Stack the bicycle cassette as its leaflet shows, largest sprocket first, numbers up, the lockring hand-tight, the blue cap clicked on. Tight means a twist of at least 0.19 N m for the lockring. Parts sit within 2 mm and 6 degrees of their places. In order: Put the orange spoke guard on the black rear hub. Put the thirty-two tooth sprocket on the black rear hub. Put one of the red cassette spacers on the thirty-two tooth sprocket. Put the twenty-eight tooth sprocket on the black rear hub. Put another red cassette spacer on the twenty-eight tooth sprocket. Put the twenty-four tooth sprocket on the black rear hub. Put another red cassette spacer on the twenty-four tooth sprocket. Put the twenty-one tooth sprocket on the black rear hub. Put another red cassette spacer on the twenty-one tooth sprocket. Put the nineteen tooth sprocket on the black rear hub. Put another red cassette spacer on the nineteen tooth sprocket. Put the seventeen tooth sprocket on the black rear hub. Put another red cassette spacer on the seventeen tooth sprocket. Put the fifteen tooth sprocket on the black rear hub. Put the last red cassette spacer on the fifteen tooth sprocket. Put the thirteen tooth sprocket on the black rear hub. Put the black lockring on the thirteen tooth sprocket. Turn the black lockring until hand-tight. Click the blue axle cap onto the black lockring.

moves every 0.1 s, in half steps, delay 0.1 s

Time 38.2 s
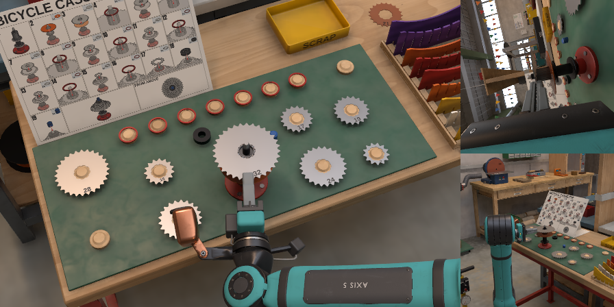C557 R500759406499500600500600500001

R501510498
R501510498
R501510498
R501510498
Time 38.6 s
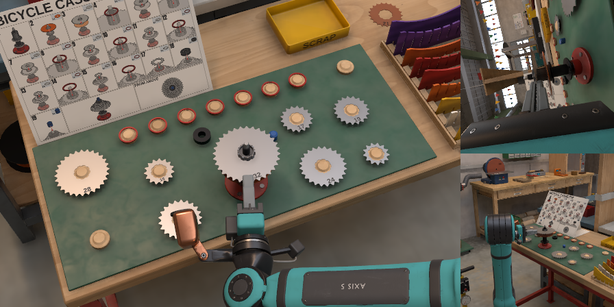C557 R500761406499500600500600500001

R501510498
R501510498
hold
hold
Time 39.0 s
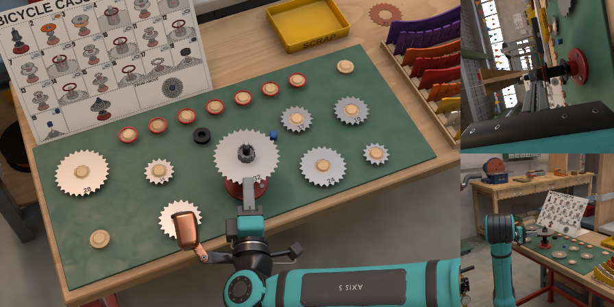C557 R500763406499500600500600500001

hold
R501496498500500500514
R502492497500500500508
R502494494
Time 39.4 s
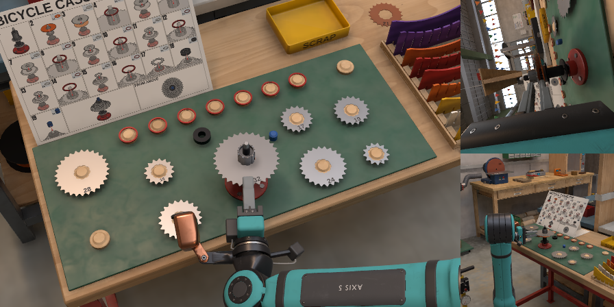C557 R500763406499500600500600500014

R501496491
R500502493
R501506496500500500503
R499510497
